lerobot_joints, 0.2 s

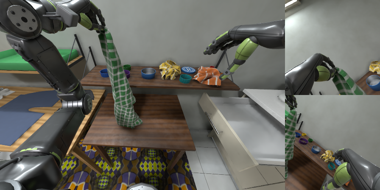R joints 103 56 -52 120 80 -83 49, 440 -162 1332, 36 22 -91, 87 28 41, 90, tips 15 -6 124, 21 99 125, 4 99 125, -13 100 122, -28 98 106. L joints 74 20 2 121 29 -104 10, 498 243 1407, 77 -11 -63, -62 10 -78, 0, tips 21 -55 120, 20 -69 125, 4 -43 122, -13 -54 121, -28 -56 109. Torso joints 470. Base. Head 10 40. Camera 107 14 1449, 75 13 -65, 17 -98 0
{"right_j1.pos": 103.3, "right_j2.pos": 55.6, "right_j3.pos": -51.7, "right_j4.pos": 120.0, "right_j5.pos": 79.7, "right_j6.pos": -83.2, "right_j7.pos": 48.7, "right_grip.pos": 94, "right_thumb_x.pos": 14.6, "right_thumb_y.pos": -5.9, "right_thumb_z.pos": 124.1, "right_index_x.pos": 20.9, "right_index_y.pos": 99.2, "right_index_z.pos": 125.2, "right_middle_x.pos": 3.8, "right_middle_y.pos": 99.5, "right_middle_z.pos": 125.2, "right_ring_x.pos": -12.8, "right_ring_y.pos": 99.9, "right_ring_z.pos": 121.6, "right_little_x.pos": -28.2, "right_little_y.pos": 98.2, "right_little_z.pos": 105.6, "left_j1.pos": 73.5, "left_j2.pos": 19.7, "left_j3.pos": 2.0, "left_j4.pos": 121.0, "left_j5.pos": 29.0, "left_j6.pos": -103.9, "left_j7.pos": 10.3, "left_grip.pos": 0, "left_thumb_x.pos": 20.8, "left_thumb_y.pos": -54.8, "left_thumb_z.pos": 120.2, "left_index_x.pos": 20.4, "left_index_y.pos": -69.2, "left_index_z.pos": 125.0, "left_middle_x.pos": 4.0, "left_middle_y.pos": -43.1, "left_middle_z.pos": 121.8, "left_ring_x.pos": -12.7, "left_ring_y.pos": -54.3, "left_ring_z.pos": 121.2, "left_little_x.pos": -27.5, "left_little_y.pos": -56.1, "left_little_z.pos": 109.2, "t1.pos": 470.3, "forward.pos": 0.0, "left.pos": 0.0, "turn_left.pos": 0.0, "pan.pos": 10.1, "tilt.pos": 40.1}

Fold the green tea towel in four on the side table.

{"right_j1.pos": 103.4, "right_j2.pos": 55.6, "right_j3.pos": -51.7, "right_j4.pos": 119.9, "right_j5.pos": 79.8, "right_j6.pos": -83.2, "right_j7.pos": 48.7, "right_grip.pos": 95, "right_thumb_x.pos": 15.4, "right_thumb_y.pos": -6.9, "right_thumb_z.pos": 124.2, "right_index_x.pos": 20.9, "right_index_y.pos": 99.2, "right_index_z.pos": 125.2, "right_middle_x.pos": 3.9, "right_middle_y.pos": 99.5, "right_middle_z.pos": 125.0, "right_ring_x.pos": -12.7, "right_ring_y.pos": 99.1, "right_ring_z.pos": 121.6, "right_little_x.pos": -28.4, "right_little_y.pos": 99.1, "right_little_z.pos": 105.4, "left_j1.pos": 70.7, "left_j2.pos": 21.4, "left_j3.pos": 6.2, "left_j4.pos": 120.4, "left_j5.pos": 33.1, "left_j6.pos": -102.5, "left_j7.pos": 7.5, "left_grip.pos": 0, "left_thumb_x.pos": 18.8, "left_thumb_y.pos": -73.3, "left_thumb_z.pos": 109.0, "left_index_x.pos": 20.2, "left_index_y.pos": -53.5, "left_index_z.pos": 120.6, "left_middle_x.pos": 4.6, "left_middle_y.pos": -41.3, "left_middle_z.pos": 120.1, "left_ring_x.pos": -12.7, "left_ring_y.pos": -54.2, "left_ring_z.pos": 121.3, "left_little_x.pos": -27.5, "left_little_y.pos": -56.1, "left_little_z.pos": 109.2, "t1.pos": 470.2, "forward.pos": 0.0, "left.pos": -0.1, "turn_left.pos": 0.0, "pan.pos": 10.2, "tilt.pos": 40.1}
